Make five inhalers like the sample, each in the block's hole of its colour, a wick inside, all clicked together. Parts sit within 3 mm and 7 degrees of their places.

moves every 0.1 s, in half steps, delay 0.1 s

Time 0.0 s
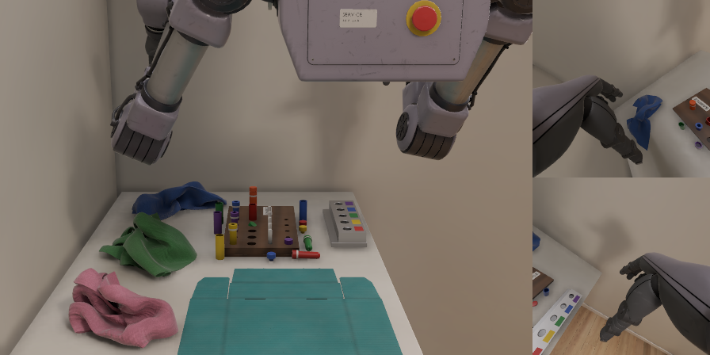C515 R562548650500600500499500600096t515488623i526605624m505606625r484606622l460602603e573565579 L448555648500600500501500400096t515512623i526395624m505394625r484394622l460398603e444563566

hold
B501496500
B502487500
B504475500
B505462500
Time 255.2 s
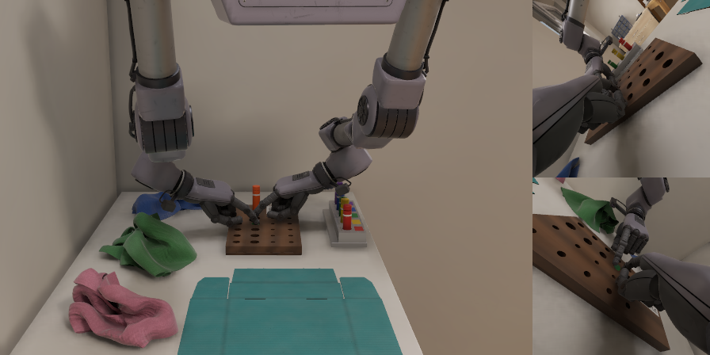C515 R507631643470595512404470497000t532578594i527611621m505540564r489538559l473536554e553554571 L477630634526591531406532487000t533422594i527389620m505460564r489462558l473464555e457556550

Li500502501
hold
Ri500497501 L500500500
hold
Li500502501
Ri500496501
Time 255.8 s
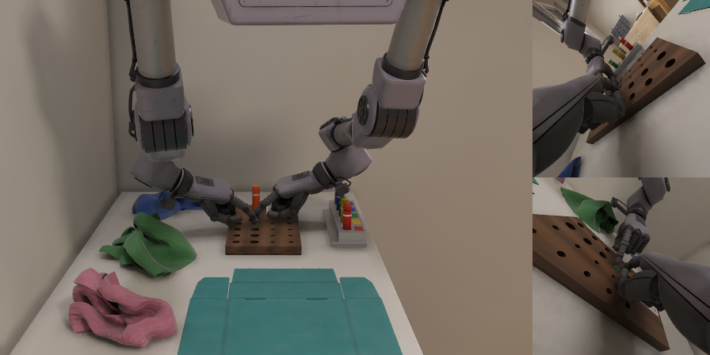C515 R507631643470595512405470497000t532578594i527611621m505540564r489538559l473536554e553554571 L477630634526591531406532486000t533422594i526390621m505460564r489462558l473464555e456556550

hold
Ri500495501
hold
L504500502
Ri499494502 L506500505
L509502509i500502500
L508504507
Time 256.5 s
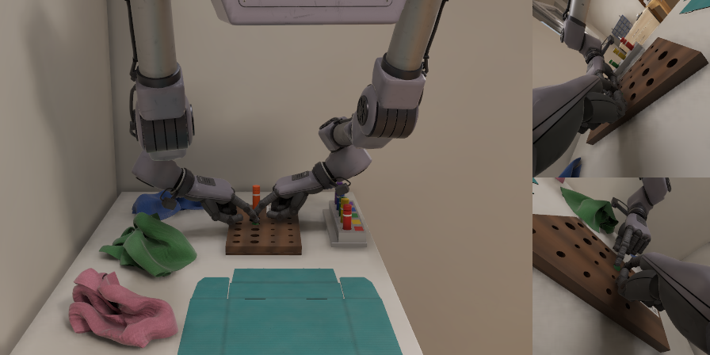C515 R506631643470595512404470497000t532578594i526610621m505540564r489538559l473536554e553554571 L478630635526591531406532486000t533422594i526390622m505460564r489462558l473464555e457556550

Ri499494503
L501502502
Ri499495502 L497502500
L496502501
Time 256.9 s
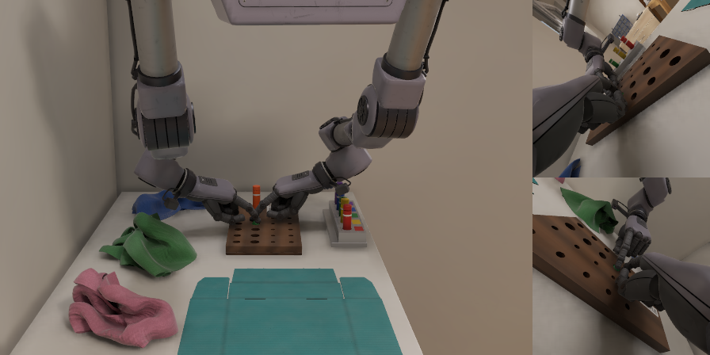C515 R506631643470595512405470497000t532578594i526610622m505540564r489538559l473536554e553554571 L479630636526591531406532486000t533422594i526391621m505460564r489462558l473464555e457555552

L494502499
L494500499i500503501
L494500499
L494500499
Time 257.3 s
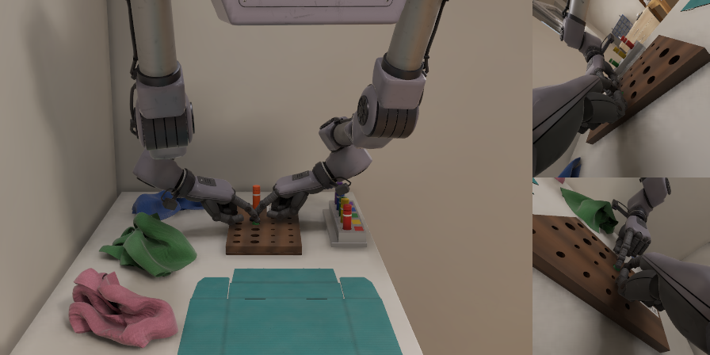C515 R507631643470595512405470497000t532578594i526610621m505540564r489538559l473536554e553554571 L478630636526591531406532486000t533422594i527389621m505460564r489462558l473464555e457555552

L494502499i500504502
hold
L496500498
hold
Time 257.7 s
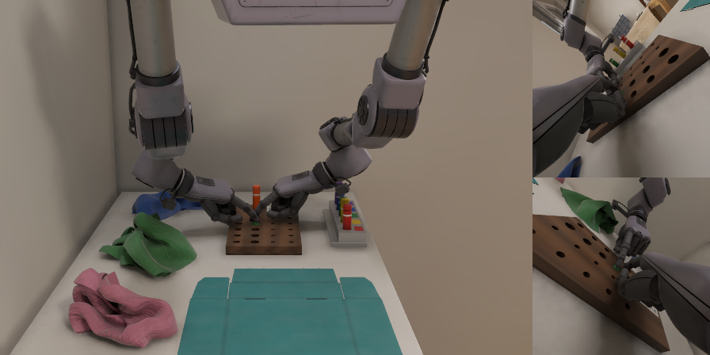C515 R507631643470595512405470497000t532578594i526610621m505540564r489538559l473536554e553554571 L477630636526591531406532486000t533422594i527388620m505460564r489462558l473464555e456555552

hold
Li499506503
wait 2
R500508497 L497502500i499507502
R503510498i500496502
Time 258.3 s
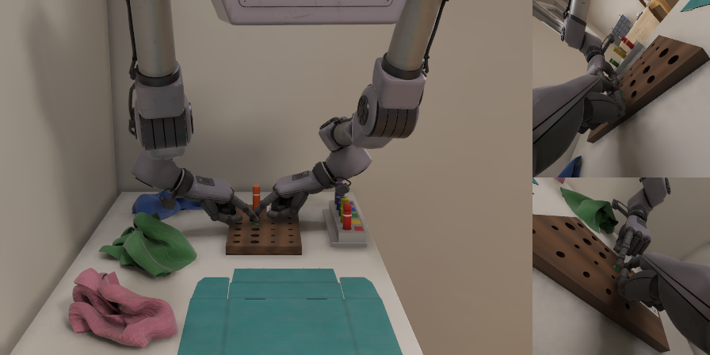C515 R507631643470595512405470497000t532578594i526610621m505540564r489538559l473536554e553554571 L477630635526591531406532486000t533422594i527388621m505460564r489462558l473464555e456555552

R503510498 L496504501
hold
Ri499493502 L494502499
Ri499492502 L494502499
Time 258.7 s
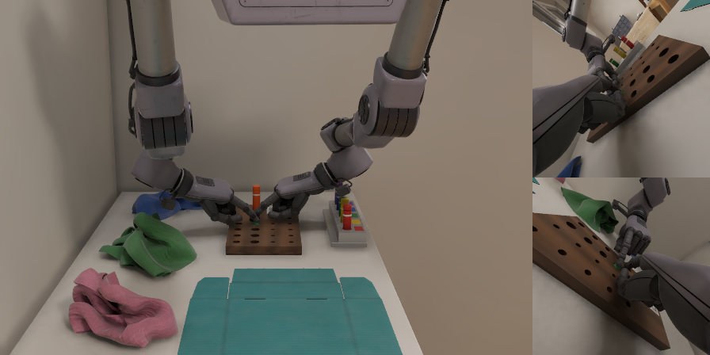C515 R507631643470595511405470497000t532578594i527613621m505540564r489538559l473536554e554554572 L477630636527591531406532486000t533422594i527388621m505460564r489462558l473464555e456555552

Li499508503
Ri499492503 Li499509503
Ri499492503
Li499510503
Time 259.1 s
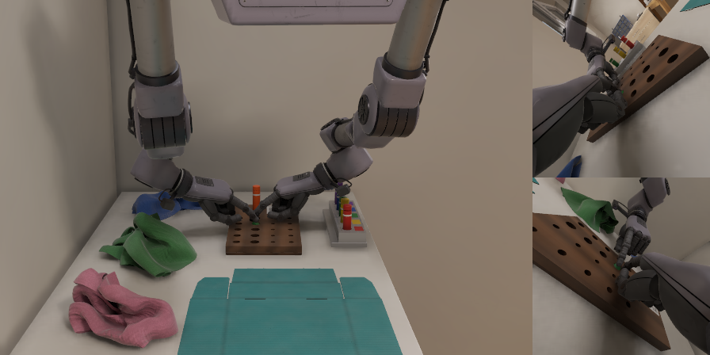C515 R507631643470595511405470497000t532578594i527612620m505540564r489538559l473536554e554554572 L477630636527591531406532486000t533422594i527387620m505460564r489462558l473464555e456555552

Ri499491503 Li499510503
Li499511503
Ri499490503
Li499511504
Ri499490504 Li499512504
R500510497
Ri499490504 L493504498
R502512496 Li499512504
L490504497i499513504
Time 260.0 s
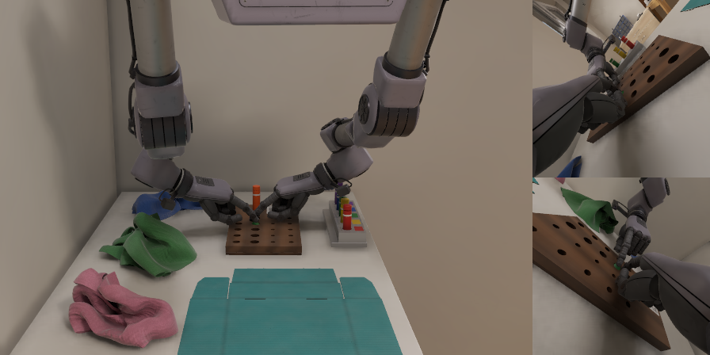C515 R507631643469595511405469497000t532578594i527612621m505540564r489538559l473536554e554554572 L477630636527591531406532487000t533422594i527388621m505460564r489462558l473464555e456555552

R502512496 L490506497
L490506497
R502510496 Li499514504
Li499515504
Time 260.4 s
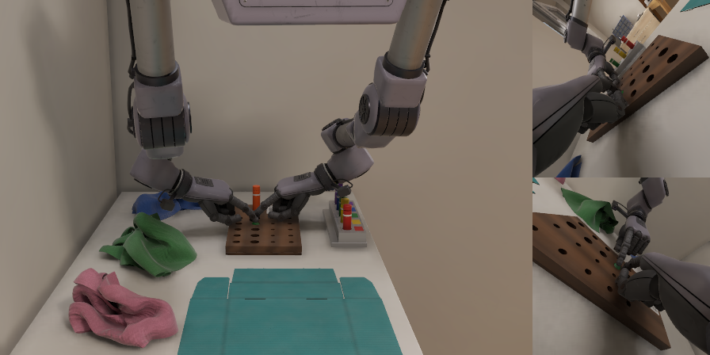C515 R507632643469594511405469497000t532578594i527613621m505540564r489538559l473536554e554554573 L477630636527591531406533486000t533422594i527388620m505460564r489462558l473464555e455555552

Li498516505
Ri499488504
Li498517505
Ri499487504
Li498518505
Ri499486503
Ri499485503 L490506497i498519505
R502512496i499485504
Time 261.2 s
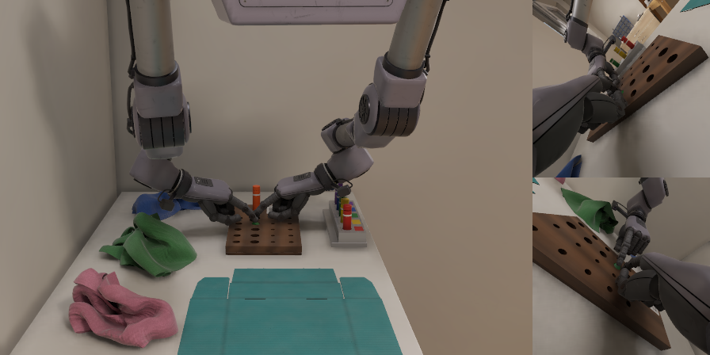C515 R507632643469594511405469497000t532578594i527612620m505540564r489538559l473536554e554554572 L476630636527591531407533486000t533422594i527388620m505460564r489462558l473464555e455555552

Ri499485504 Li498520505
R505512496 L490508497
L490510497i498520505
R505512496i498484504
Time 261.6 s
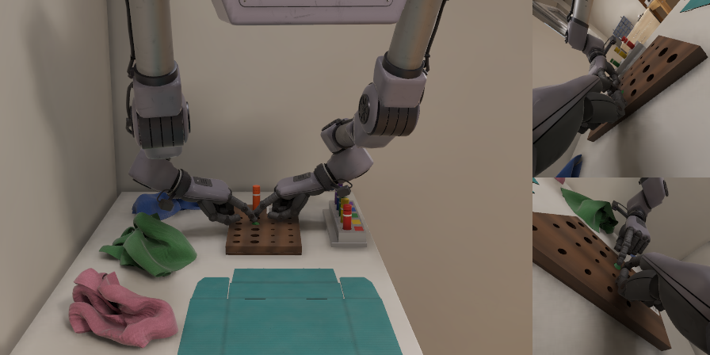C515 R507632643469594511405469497000t532578594i527612620m505540564r489538559l473536554e554554573 L476630636528591531407533487000t533422594i527388621m505460564r489462558l473464555e455555552

L489510495i498521505
hold
hold
Ri498484505 Li498522505
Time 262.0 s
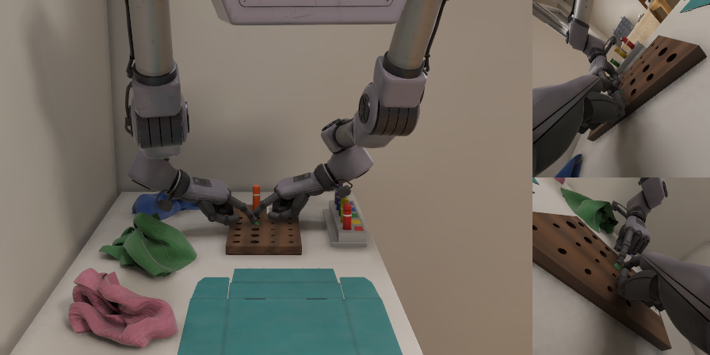C515 R507632643469594511405469497000t532578594i527611620m505540564r489538559l473536554e554553573 L475630636528591531407533487000t533422594i526391621m505460564r489462558l473464555e454554553

hold
R506512495i498484505
Li498519505
Ri498483506
Li498518505
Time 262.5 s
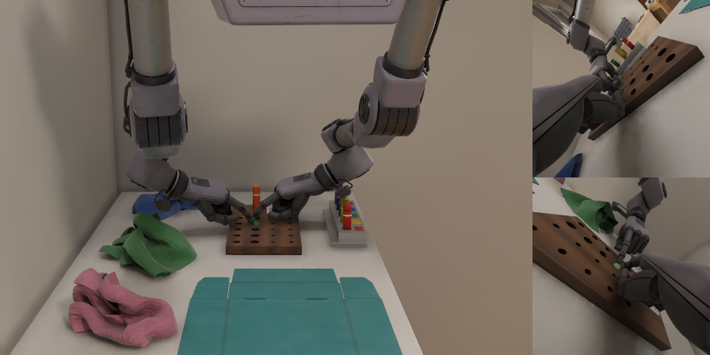C515 R507632643469594511405469497000t532578594i527611620m505540564r489538559l473536554e554554573 L475630635529591531407534487000t533422594i526391622m505460564r489462558l473464555e454554553

hold
L496508498
R502512496i498484505 L496504498i498517504
R499512496i498482505 L496502498
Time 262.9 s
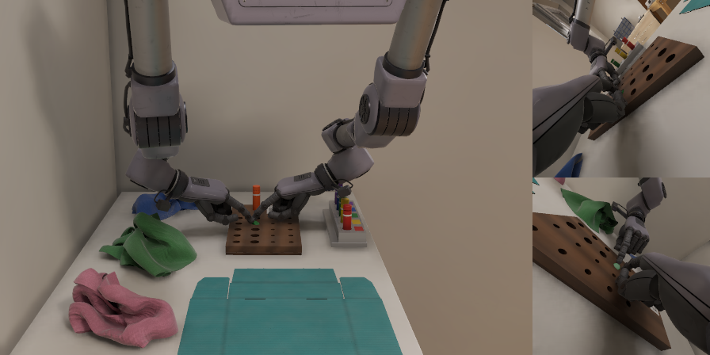C515 R507632643468594511405468497000t532578594i527612621m505540564r489538559l473536554e554554573 L475630635529591531407534487000t533422594i526392622m505460564r489462558l473464555e454554553

L494500499
R499510496 L492502499
Ri498484504 L489504498i499507501
L493506498i500502500
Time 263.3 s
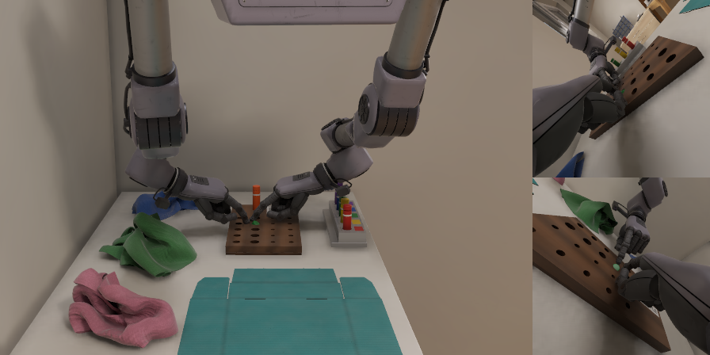C515 R506631643468594511405468497000t532578594i526609622m505540564r489538559l473536554e554554573 L474630636527591531406533487000t533422594i525400625m505460564r489462558l473464555e454555552

L496508498i500501500
Li500501500
Li500503501
Ri499487503
Li500501500
Ri499488503
hold
Ri499488503 Li500499500
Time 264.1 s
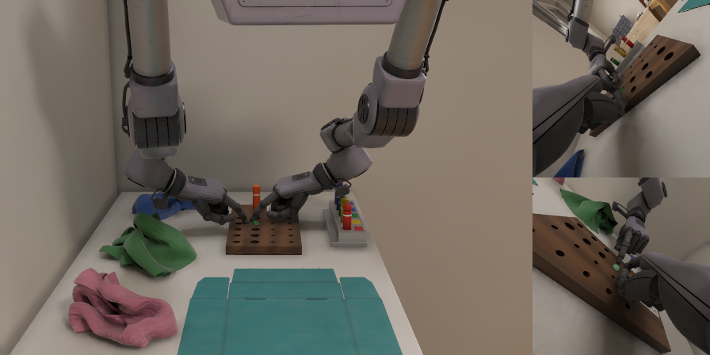C515 R506631643468594511405469497000t532578594i526609622m505540564r489538559l473536554e554554572 L473630636527591531406532486000t533422594i526396623m505460564r489462558l473464555e453555552

hold
Li500498499
R505506496 L503500498i500497499
R505500496i499488504 L503496498
R503496498 L502494499i500498500
R504492499i499491503 L501494502i500498499
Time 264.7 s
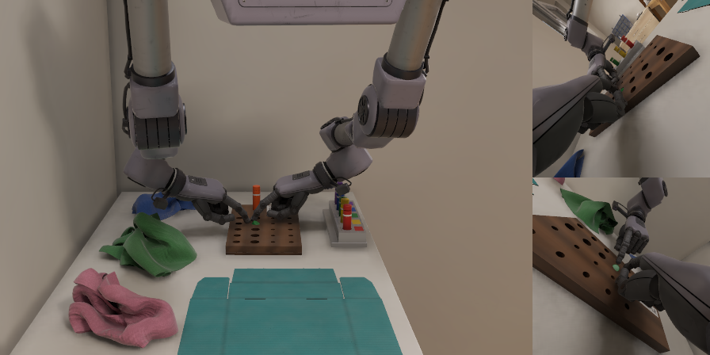C515 R506631643469594511405469497000t532578594i526607622m505540564r489538559l473536554e554554572 L473630635526591531406532486000t533422594i526392622m505460564r489462558l473464554e454555552

R508494501i499492502 L501498504
R514498502i499494502 L500498507
R514500502i500497501 L501500509i500499500
R512502499i500499500 L501502509
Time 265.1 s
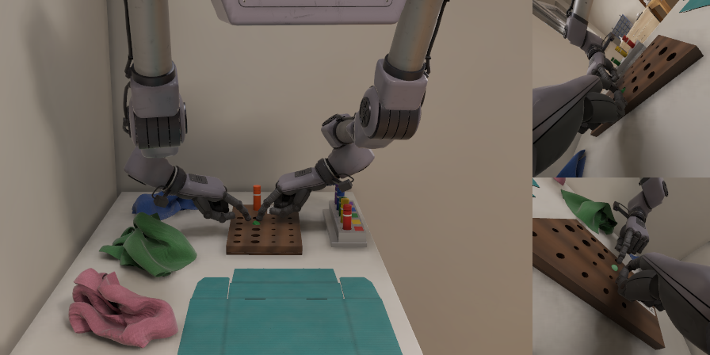C515 R508629643471595511404471497000t532578594i525600625m505540564r489538559l473536554e554555571 L473629636526591531406532486000t533422594i526390621m505460564r489462558l473464555e454555552

R510504497i500500499 L503504508
R508504497i500501499 L502504506
Ri500501500
Ri500503499
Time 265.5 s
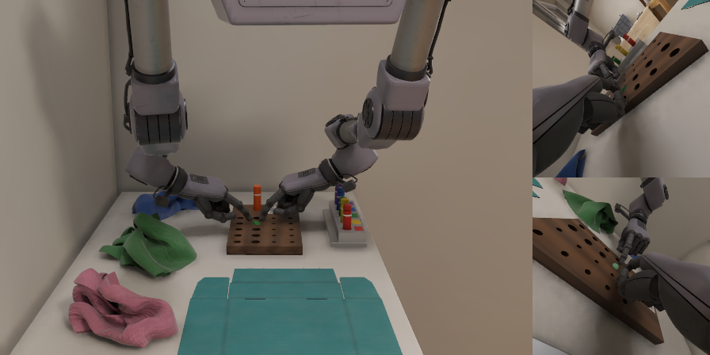C515 R510629643471595511404471497000t532578594i526602624m505540564r489538559l473536554e556555570 L474630638526591531406532486000t533422594i526390621m505460564r489462558l473464554e453554555

Ri501505498
Ri501506498
Ri501505498
Ri500503499
hold
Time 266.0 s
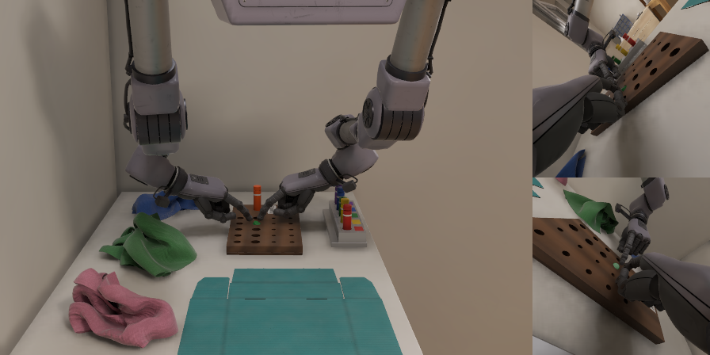C515 R510630643471595511404471497000t532578594i526609622m505540564r489538559l473536554e556555570 L474630638526591531406532486000t533422594i526390621m505460564r489462558l473464555e453553555

hold
R503504500 L503502500
R503508500 L506506498
R503510500 L508506497
R500508500
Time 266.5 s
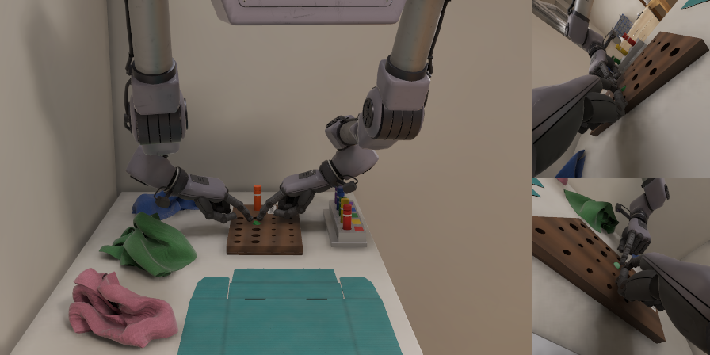C515 R511630643471595511404471497000t532578594i526610621m505540564r489538559l473536554e556555571 L474630638526591531406532486000t533422594i526390621m505460564r489462558l473464555e454553555

R500506500 L503500498
L503500498
Ri500498501 L503502498
L503502498
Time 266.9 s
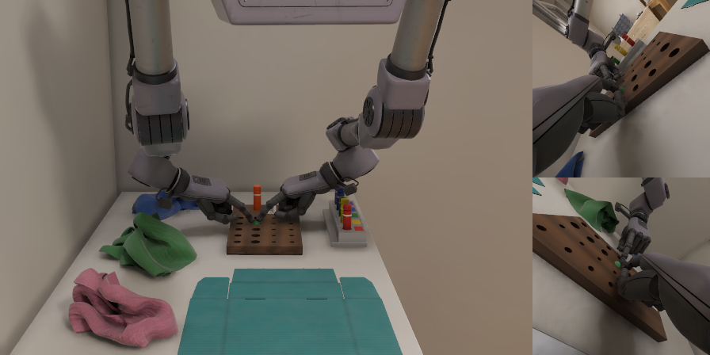C515 R511631643471595511404471497000t532578594i527612620m505540564r489538559l473536554e556554571 L475630637526591531406532486000t533422594i526390621m505460564r489462558l473464555e454554554

Ri500497502
hold
Ri500496502
Ri500498501
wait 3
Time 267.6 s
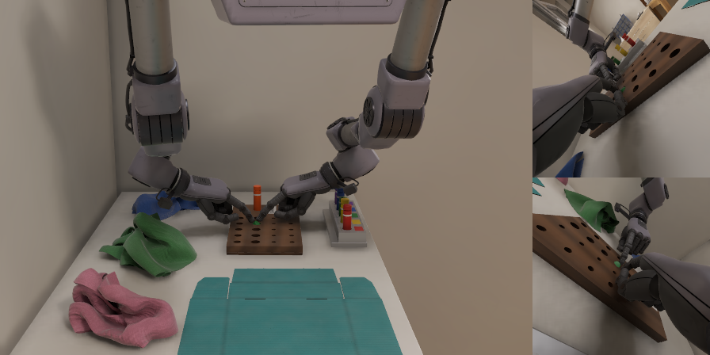C515 R511631643470595511405470497000t532578594i527612621m505540564r489538559l473536554e556554571 L475630637527591531406532486000t533422594i526391622m505460564r489462558l473464555e454554554

L503500498i500498499
R499506498
L503500498
R499504498
L502498496
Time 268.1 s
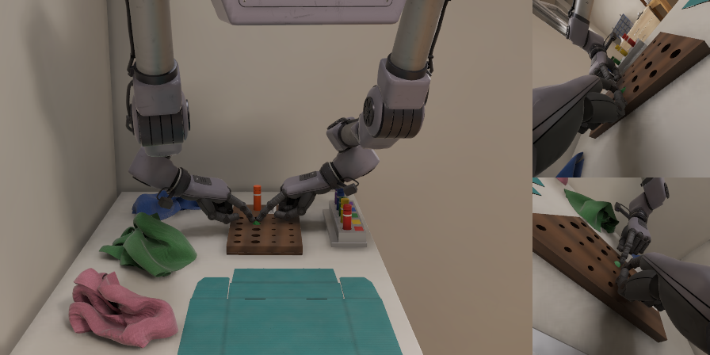C515 R511631643470595511405470497000t532578594i527612621m505540564r489538559l473536554e556554572 L475630637526591531406532486000t533422594i526391621m505460564r489462558l473464555e455554554

Ri500497500 Li500498500
L502500499
Ri500495501 Li500497499
Ri499494502 Li500500499
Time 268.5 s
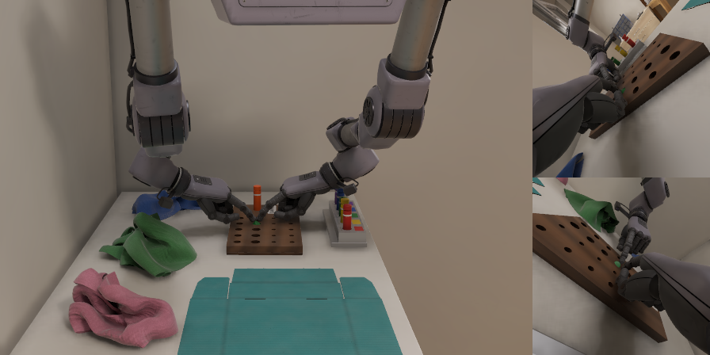C515 R511631643470595511405470497000t532578594i527612620m505540564r489538559l473536554e556554572 L476630637526591531406532486000t533422594i527389621m505460564r489462558l473464555e455554553

hold
Li500501500
Ri499494502 Li500501501
Ri499493502
hold
R502496499i499493502 L497498500
R505490496i499493503 L496494501
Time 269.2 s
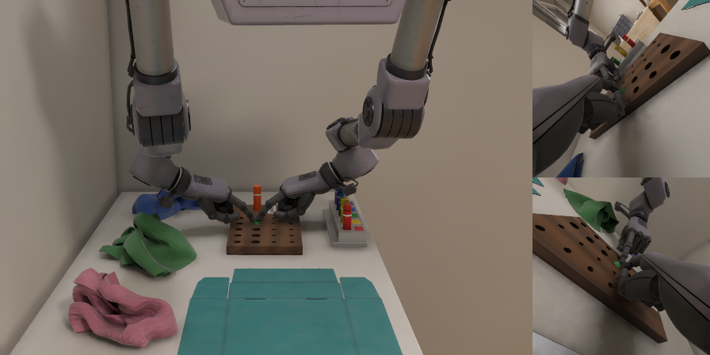C515 R510631643470595511405470497000t532578594i526610620m505540564r489538559l473536554e556554571 L476630637526591531406532486000t533422594i527389621m505460564r489462558l473464555e455554554

R511488492500504497500i499493503 L492494503499498498500
R517490483499506498500 L492496506496498498500
R516494468497510502500i500504499 L494498505492496496500
R509496461497512502500i501507498 L497500502488494494500
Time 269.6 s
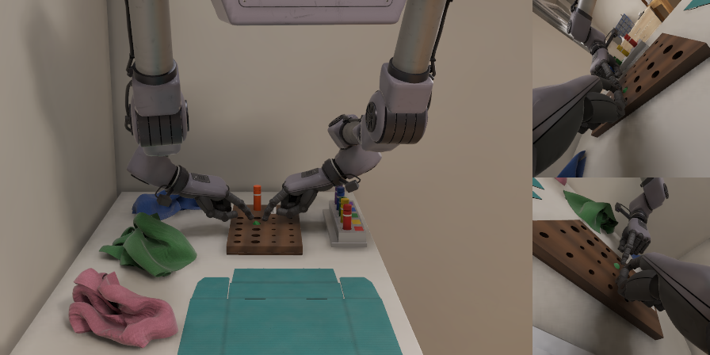C515 R512629641472595512404471499000t532578594i526602624m505540564r489538559l473536554e557556567 L474629638527591530407532485000t533422594i526390621m505460564r489462558l473464555e454554554

R497502458497514502500 L501502502486492495500
R485504462495514504500i500503499 L507504502486494495500
R479504471495516504500 L514504505488494494500
R476504480495516504500 L520504503487492492500
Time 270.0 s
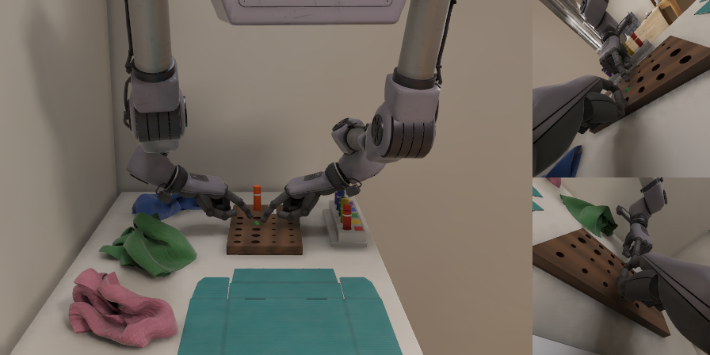C515 R512629633471595512405470509000t532578594i526609622m505540564r489538559l473536554e558560555 L475629638529593523409534478000t533422594i526390621m505460564r489462558l473464555e453552557

R476504488495518504500 L522506499484490492500
R481506494495516504500 L522506496485492493500
R487506499498510501500 L517506493492496496500
R492506503 L512506493496498498500
